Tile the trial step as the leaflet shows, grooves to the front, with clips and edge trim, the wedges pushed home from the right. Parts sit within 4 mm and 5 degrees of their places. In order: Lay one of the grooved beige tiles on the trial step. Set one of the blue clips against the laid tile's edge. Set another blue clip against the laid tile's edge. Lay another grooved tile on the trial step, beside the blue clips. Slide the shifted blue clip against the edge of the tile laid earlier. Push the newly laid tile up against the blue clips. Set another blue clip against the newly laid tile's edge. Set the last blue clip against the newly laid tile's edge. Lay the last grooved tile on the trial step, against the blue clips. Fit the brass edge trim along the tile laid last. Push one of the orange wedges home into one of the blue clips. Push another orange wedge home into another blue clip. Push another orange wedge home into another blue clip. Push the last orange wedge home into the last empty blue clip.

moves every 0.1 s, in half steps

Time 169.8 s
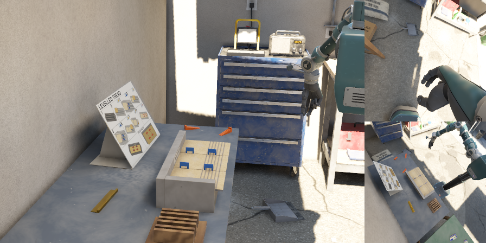C519 R639657741474588461554547570029t516525624i524569625m506569626r490540566l479539559e667545686

B501501510
B502502518
B503503526
B504504534
B505506540
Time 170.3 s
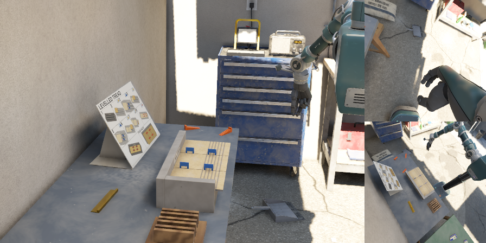C519 R624657740477588459548547574029t516525624i524569625m506569626r490540566l479539559e656545688

B506507546
B506507552
B506508558
B507509563
B507509568
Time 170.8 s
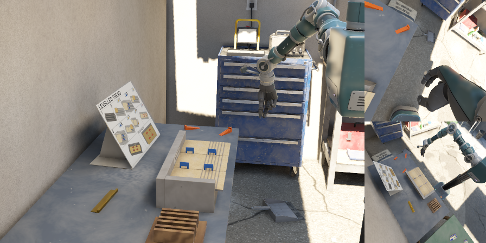C519 R584657731485588455532547582029t516525624i524569625m506569626r490540566l479539559e627545686

B508510572
B508511575
B509511578
B509511581
B509512583
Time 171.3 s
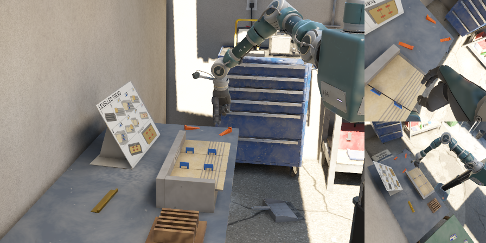C519 R533657705499588453508547588029t516525624i524569625m506569626r490540566l479539559e586545674

B509512584
B509512584
B508512583
R504498498 B508512582
B509511581
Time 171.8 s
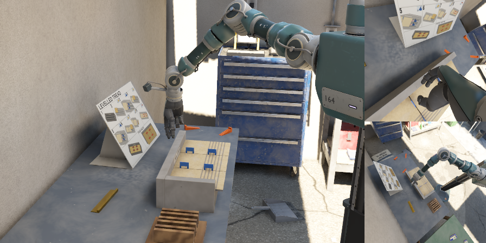C519 R488657661514588455480547586029t516525624i524569625m506569626r490540566l479539559e549545649

B509510579
B508510576
B507510572
B507510567
B507509562
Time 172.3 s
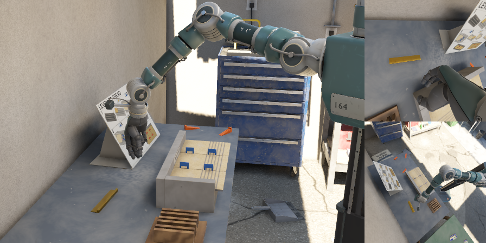C519 R463657617525588460459547578029t516525624i524569625m506569626r490540566l479539559e523545617

B507508558
B506507552
B505506546
B504505539
B504504532
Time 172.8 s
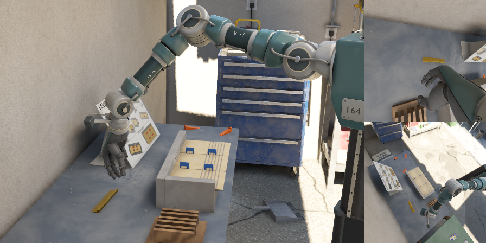C519 R452657576533588466443547567029t516525624i524569625m506569626r490540566l479539559e511545592

B503503525
B502503518
B501502511
hold
hold
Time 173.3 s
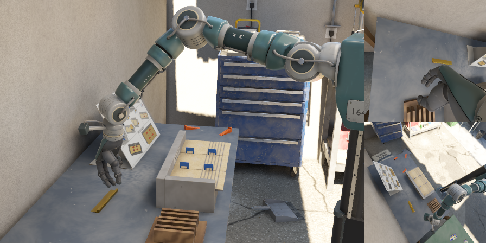C519 R450657564534588468439547564029t516525624i524569625m506569626r490540566l479539559e508545584

hold
hold
hold
hold
R504504500
R503516501e497526499
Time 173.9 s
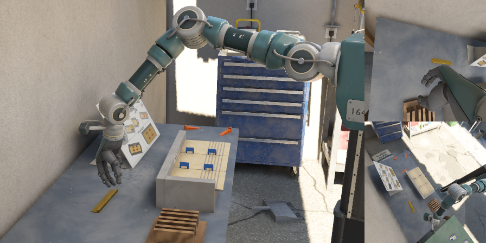C519 R450657564534588468439547564029t516525624i524569625m506569626r490540566l479539559e508545584

R503530501e497540499
R502542499e497550499
R502544499e496552497
R504544500e497552499
R504540500e498550501
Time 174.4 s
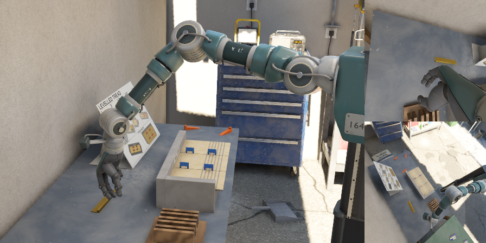C519 R450668564534588468439547564029t516525624i524569625m506569626r490540566l479539559e508556584

R504534498e498546501
R504532500e499542498
R503536501e499546498
R502542499e497552499
R502536499e497546499
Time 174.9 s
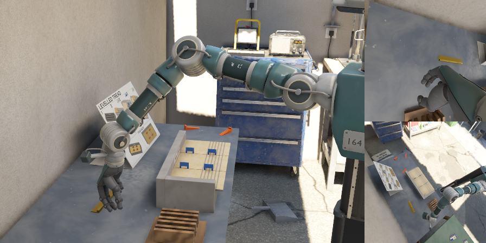C519 R450679564534588468439547564029t516525624i524569625m506569626r490540566l479539559e508567584

R503530501e499540498
R504532500e500544500
R504530498e501544502
R502518499e500530500
hold
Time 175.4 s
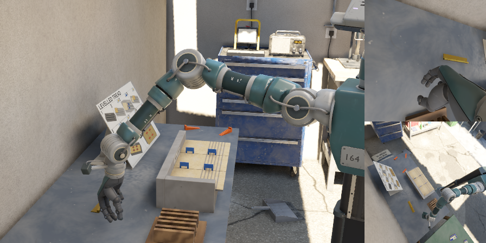C519 R450687564534588468439547564029t516525624i524569625m506569626r490540566l479539559e508575584

hold
hold
hold
hold
R497500520505494504500
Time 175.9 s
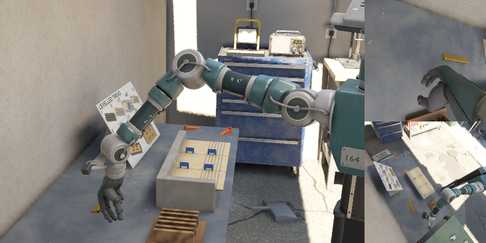C519 R450687564534588468439547564029t516525624i524569625m506569626r490540566l479539559e508575584

R492500543508488511500
R487500568512482518500
R484502584516478521500
R481502590517476523500
R479502591516476525500
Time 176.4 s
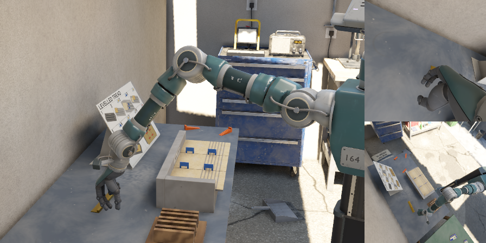C519 R445688583524596484423529556029t516525624i524569625m506569626r490540566l479539559e509572584

R480502593514476526500
R482502589512476526500
R488502566509482520500
R492500543508488514500e496518502
R497500531506492511500e507520521
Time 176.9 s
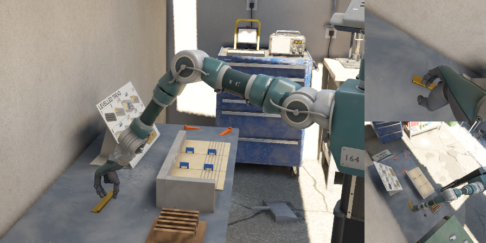C519 R439689605507600497409507541029t516525624i524569625m506569626r490540566l479539559e508573583

R497500529504492512500e516522534
R497500529504492512500e518526538
R497502529503492510500e522530540
R497502529503492510500e524532540
R498504530503492510500e524534537
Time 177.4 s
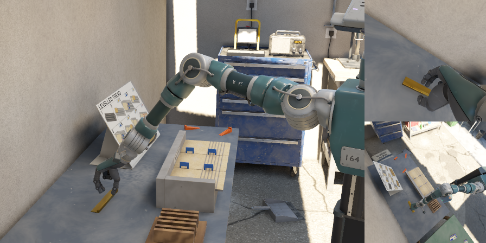C519 R437690613498600499406498535029t516525624i524569625m506569626r490540566l479539559e515578594

R497504531503492510500e522536532
R496504530503490510500e521536527
R496510527503492510500e518544524
R500524521502494508500
R499530512
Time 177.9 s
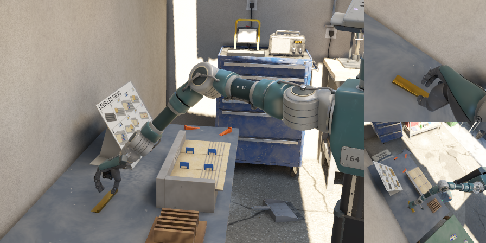C519 R436693620490600501404490528029t516525624i524569625m506569626r490540566l479539559e522588603

R501518502
hold
hold
R504498498
hold
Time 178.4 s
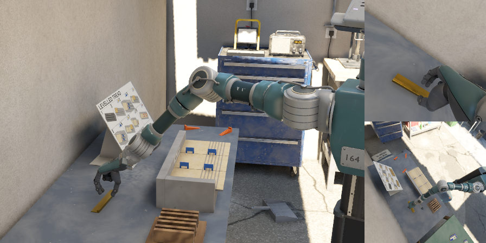C519 R435695621490599501404490528029t516525624i524569625m506569626r490540566l479539559e522591604

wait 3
R504496495
R506496494
R504496495
hold
hold
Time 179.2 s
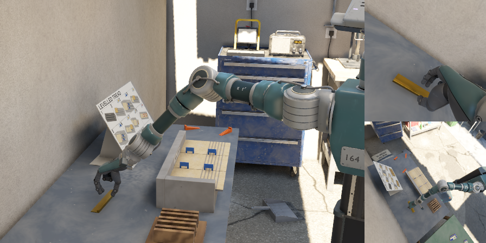C519 R435695621490599501404490528029t516525624i524569625m506569626r490540566l479539559e522591604

hold
hold
Re503512501
R505498497
Re504512503
Re505516504
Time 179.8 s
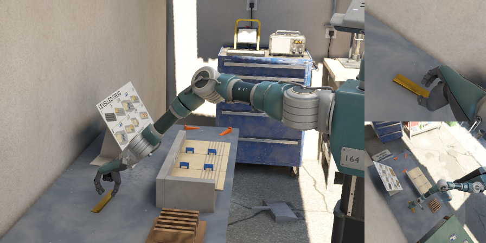C519 R435695621490599501404490528029t516525624i524569625m506569626r490540566l479539559e524593606

Re502518504
Re505518504
R505500497e508522507
Re516526509
R506500494e520536512
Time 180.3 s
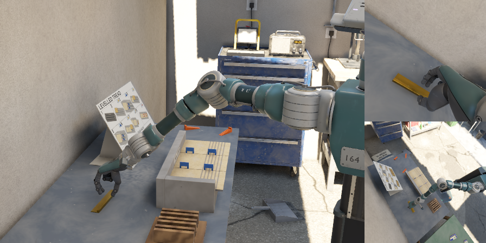C519 R435695621489599501405489528029t516525624i524569625m506569626r490540566l479539559e530598610

R506500494499498498500e526540511
Re528550510
Re526556506
Re530562502
R503498494m500499500e528566496
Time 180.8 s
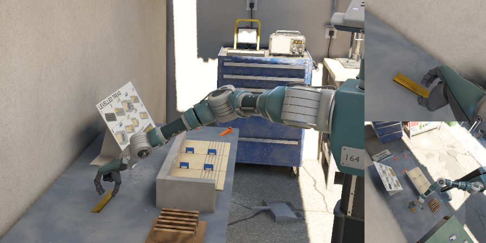C519 R435695621490599501404490527029t516525624i524569625m506569626r490540566l479539559e539611613

R504508495t499505500i500495500m500494500e515554490
R504518498500498500500e500534487
R504524498i500495500m500495500
R504524498500498500500t501500500i500499500m500499500
R503518496t501506498i499497499m500496498r500500499l500501499
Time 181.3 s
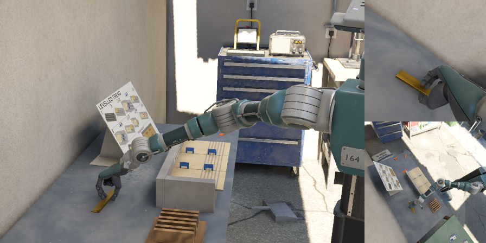C519 R436700621490599501404490526019t515529624i524564625m506563626r490540566l479539559e541620611

R501512497t500501500i500498500m500499500r500500501l500500501
R503508496t500503499i500498499m500498499r500501500l501500500
Rt501510497i499495498m500495498r500501498l501500498
Rt502518494i499491497m499491497r500500497
Ri499492498r500500497l501500497
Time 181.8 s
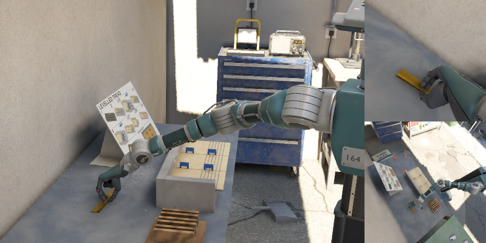C519 R435701621489599501404490526007t516537622i523560624m506558623r490541565l479539558e540621610

Rt501509497i500496499m500497499r500500497l501500497
Rt501512495i499497499m500495498r500500497
R504502498t501513495i499496499r500500497l500500498
Rt501514495i499494499m500493498r500500497l500500498
Rl500500498
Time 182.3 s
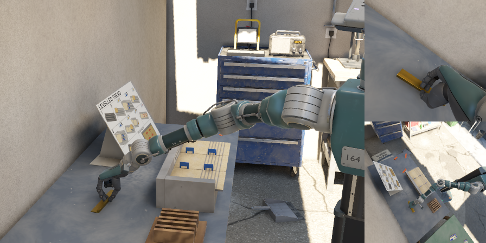C519 R435701621489599501404489526003t516538622i523557623m506556623r490540560l479539554e540621610

Rt502515494m500492497r500501497l500501498
Rt502516494i499493498
hold
R505502497t502517494m499492497r499501499l500501499
hold
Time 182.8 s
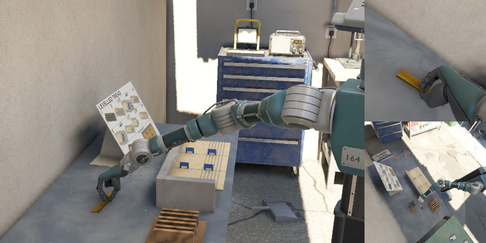C519 R435701621489599501404489526003t516538622i523556624m506556624r490542557l478541551e540621610

hold
R504492498m499491496r500502499l500501500
R505474497
R510448485500496500500
R522426470501490502500e530464529
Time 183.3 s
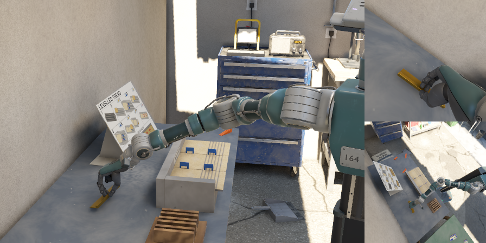C519 R436696620490599501404490525003t516539622i523557625m506556624r490543556l478542551e542617613

R539430450501482502500e542468532
R551448429500474500500e539456529
R557464417500468500500e525432525
R559472411498468501500e515426519
R561474410498468501500e509428513
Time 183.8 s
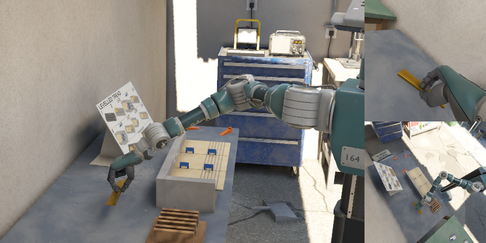C519 R451682600488599498401488499003t516539622i523557625m506556624r490543556l478542551e553603621

R561476410500466500500e509438509
R562476412499466498500e503438505
R562476412497468499500t500516494i499492497
R561478410498468501500
R561476410500466500500
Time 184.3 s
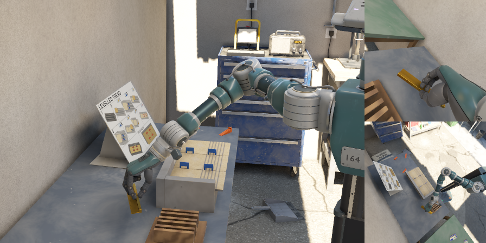C519 R467675577489599495406488469003t516539623i523557625m506556624r490543556l478542551e558590624

R562480412500466500500
R561484410500466500500e488462495
R561486410497466499500e479462491
R561488410497466499500e476470490
R562488412500468500500e476480490
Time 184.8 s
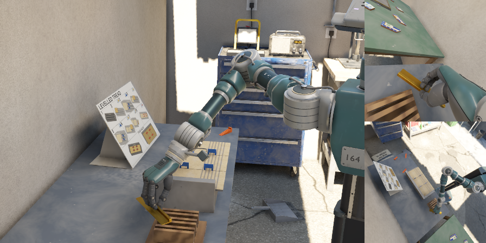C519 R482671556490599491419487443003t516539623i523557625m506556624r490543556l478542551e556582623

R562486412500468500500e474486489
R563486411500466500500e471492488
R561488410497466499500
R562488412497468499500
R562486412500468500500
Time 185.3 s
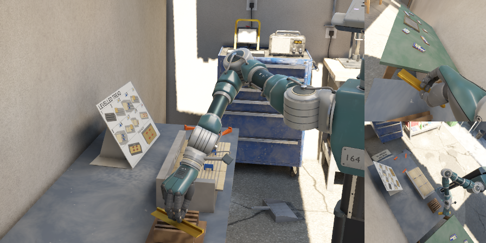C519 R500667530494599488442487420003t516539623i523557625m506556624r490543556l478542551e549581620

R561486410500466500500
R562488412500466500500
R560486413498468501500
R559486416497468499500e438516465
R549490430499474498500
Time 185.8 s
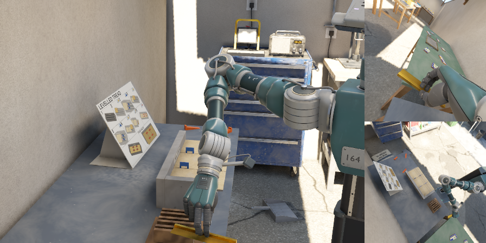C519 R515664509497599486466486407003t516539623i523557625m506556624r490543556l478542551e534584613

R536492449500482500500
R522496470498490501500
hold
hold
R503498501500500500500
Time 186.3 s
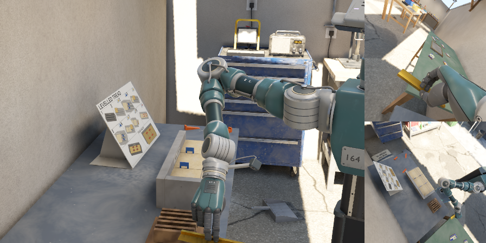C519 R520663502498599485475485404003t516539623i523557625m506556624r490543556l478542551e528587608

hold
hold
B499499499
B498497497
B495494495
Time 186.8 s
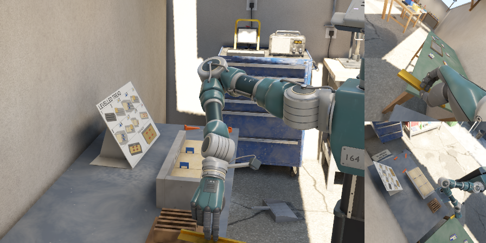C519 R520663503498599486475486404003t516539623i523557625m506556624r490543556l478542551e528586609

B492490493
B489487491
B487484488
B485482486
B483479484
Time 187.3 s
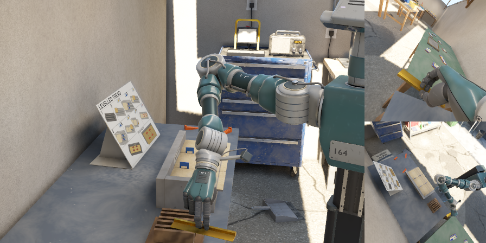C519 R515663516497599486471486405003t516539623i523557625m506556624r490543556l478542551e527586622

B480476482
B478473479
B476471477
Rt499516493 B474469475
B471466474
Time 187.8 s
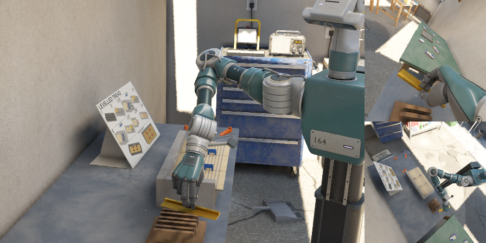C519 R507663543496599486463486408003t516539623i523557625m506556624r490543556l478542551e528586647

B469464472
B468462470
B467460469
B465458468
B463456466
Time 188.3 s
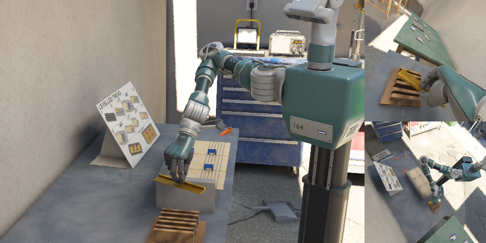C519 R500663586495599487452486413003t516539623i523557625m506556624r490543556l478542551e533586683

B462455464
B460454464
B459453463
B459452462
B458451461
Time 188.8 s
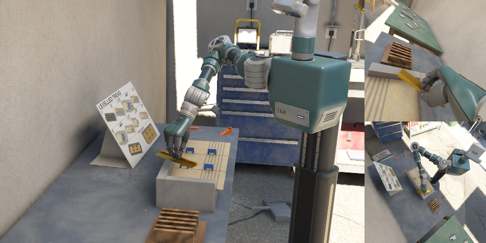C519 R498663635493599487441486421003t516539623i523557625m506556624r490543556l478542551e544586726

B457450461
B457450461
B457450461
B457450461
B457450461
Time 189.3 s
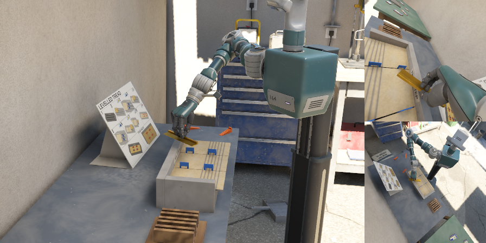C519 R503663682491599488431486430003t516539623i523557625m506556624r490543556l478542551e562586770

B458450461
B458450461
B458451462
B459452462
B460454463
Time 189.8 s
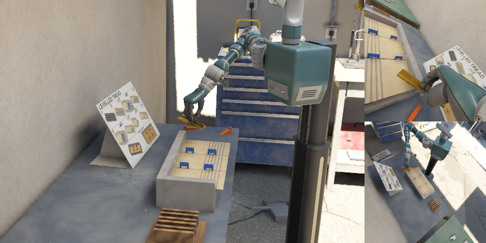C519 R516663736489599490420485442003t516539623i523557625m506556624r490543556l478542551e587586810

B461455464
B462456466
B464457467
B465458468
B467460469
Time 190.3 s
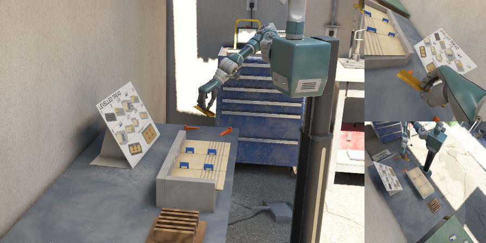C519 R533663777488599491413485452003t516539623i523557625m506556624r490543556l478542551e613586842

Ri498491497 B468463470
B470465472
B472467474
B475469477
B477472478
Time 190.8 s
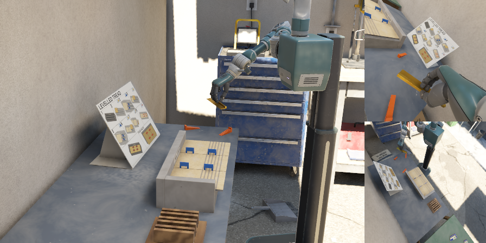C519 R550663808487599493409485461002t515539623i522557625m506556624r490543556l478542551e637586865

B479474480
B481477482
B483479485
B486482487
B488486489
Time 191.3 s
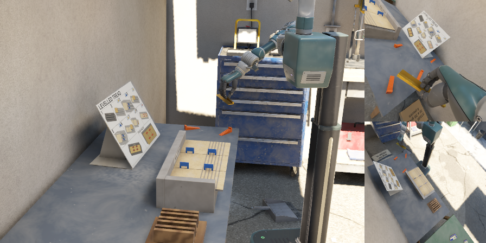C519 R562663826487599493407485467002t515539623i522557625m506556624r490543556l478542551e653586878

B491489491
B493492494
B496494496
hold
hold
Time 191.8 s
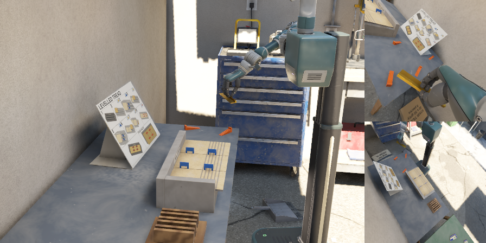C519 R565663830487599494406485468002t515539623i522557625m506556624r490543556l478542551e658586882

hold
hold
hold
hold
R487502475493496499500
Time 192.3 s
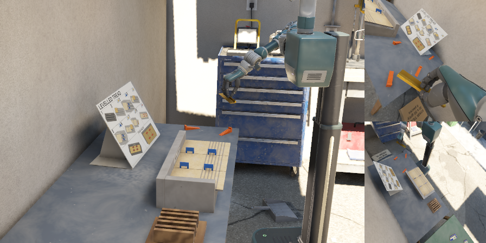C519 R565663830487599493406485468002t515539623i522557625m506556624r490543556l478542551e658586882

R472504452487490500500
R457506428480486502500
R448508412476482502500
R446510400476478502500
R449510398478478505500
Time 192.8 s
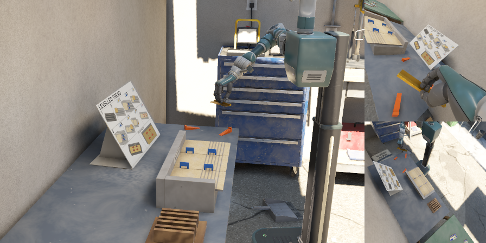C519 R554665810489596474412478458002t515539623i522557625m506556624r490543556l478542551e634592887

R453508396481476508500
R457508396486474508500
R461508394491472509500e385528473
R464508392496470509500t500515494i499491496e394542464
R469508392501466511500e397538456
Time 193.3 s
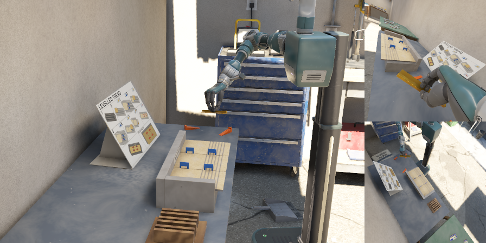C519 R542667781492592461427468440002t515539623i522557625m506556624r490543556l478542551e601599881

R471506393507464512500
R475504395510464510500
R478504400512466509500
R483502405514466509500
R487504409515466508500
